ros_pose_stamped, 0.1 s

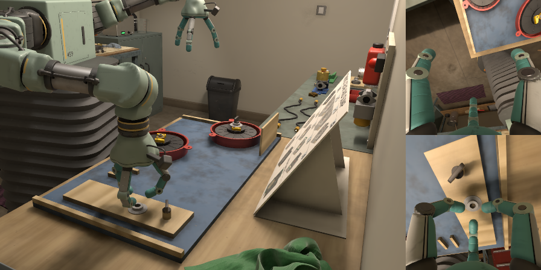R 515 -517 51, 0 0 -100, -87 -50 0, 34, tips 0 -25 133, 22 12 132, -22 13 132. L 491 108 289, 0 0 -100, 0 -100 0, 142, tips 0 82 147, 71 -41 147, -71 -41 147. Base. Camera 767 -1119 452, -18 91 -37, 98 20 3
right_pose: {position: {x: 0.5146, y: -0.5168, z: 0.0514}, orientation: {x: 0.865, y: -0.502, z: -0.001, w: 0.001}}
right_gripper: {position: 0.0341}
right_thumb: {thumb_x: 0.0000, thumb_y: -0.0252, thumb_z: 0.1327}
right_index: {index_x: 0.0217, index_y: 0.0123, index_z: 0.1323}
right_middle: {middle_x: -0.0216, middle_y: 0.0126, middle_z: 0.1325}
left_pose: {position: {x: 0.4909, y: 0.1077, z: 0.2892}, orientation: {x: 1.000, y: 0.001, z: 0.000, w: 0.000}}
left_gripper: {position: 0.1421}
left_thumb: {thumb_x: 0.0000, thumb_y: 0.0820, thumb_z: 0.1466}
left_index: {index_x: 0.0711, index_y: -0.0410, index_z: 0.1465}
left_middle: {middle_x: -0.0711, middle_y: -0.0410, middle_z: 0.1465}
base: {forward: 0.0000, left: 0.0000, turn_left: 0.000}

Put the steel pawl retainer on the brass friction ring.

right_pose: {position: {x: 0.5146, y: -0.5165, z: 0.0515}, orientation: {x: 0.865, y: -0.502, z: -0.001, w: 0.001}}
right_index: {index_x: 0.0218, index_y: 0.0123, index_z: 0.1322}
right_middle: {middle_x: -0.0216, middle_y: 0.0129, middle_z: 0.1324}
left_pose: {position: {x: 0.4907, y: 0.1073, z: 0.2894}, orientation: {x: 1.000, y: 0.001, z: -0.001, w: 0.000}}
base: {forward: 0.0002, left: 0.0000, turn_left: 0.000}
